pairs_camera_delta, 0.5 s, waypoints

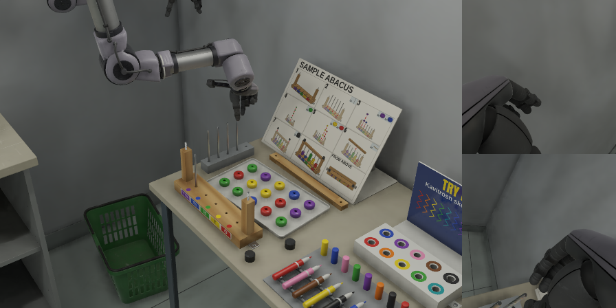R 23 -124 1826, 1 82 57, 15 -56 81, 17, tips 15 30 124, 22 63 125, 5 62 125, -11 40 67, -27 37 59. L -170 -509 2133, 0 83 55, -93 20 -29, 96, tips 15 12 123, 26 -105 124, 5 -106 125, -16 -106 122, -40 -102 103. Base. Camera 1073, 0 -83 -55

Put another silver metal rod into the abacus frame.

R: position x=-1 y=+67 z=+43 rotation rx=+0.0 ry=+0.1 rz=+0.0 grip=-6 thumb thumb_x=+0 thumb_y=+2 thumb_z=+0 index index_x=+0 index_y=-1 index_z=+0 middle middle_x=+0 middle_y=-1 middle_z=+0 ring ring_x=+0 ring_y=+0 ring_z=+0 little little_x=+0 little_y=+0 little_z=-1 | L: position x=+0 y=+0 z=+0 | base forward=+0 left=+0 turn_left=+0.0
